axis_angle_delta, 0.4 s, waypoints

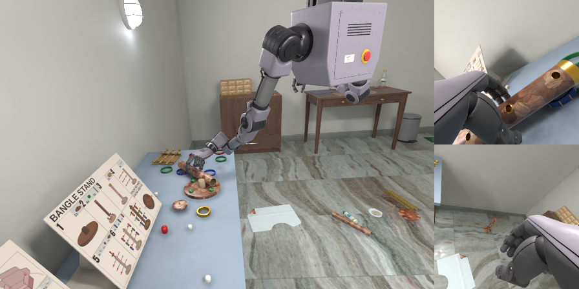R 516 -368 1103, 0 0 -100, 97 26 0, 23, tips 15 28 124, 22 65 126, 5 66 125, -11 40 66, -27 37 60. L 449 443 799, -11 45 -88, 14 -87 -47, 56, tips 15 -11 124, 24 -82 126, 5 -82 125, -11 -40 66, -27 -38 59. Base. Camera -636 837 1380, 83 -42 -36, -47 -88 -7

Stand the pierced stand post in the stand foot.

right position: 0.0 0.0 0.0; gripper: 2.4; thumb: 0.0 0.0 0.0; index: 0.0 0.0 0.0; middle: 0.0 0.1 -0.1; ring: 0.0 0.0 0.0; little: 0.0 0.0 0.1
left gripper: 4.1; thumb: 0.0 -0.7 0.0; index: -0.1 0.8 0.0; middle: 0.0 0.9 0.0; ring: 0.0 0.0 0.0; little: 0.0 0.0 0.0
base: 0.0 0.0 0.0
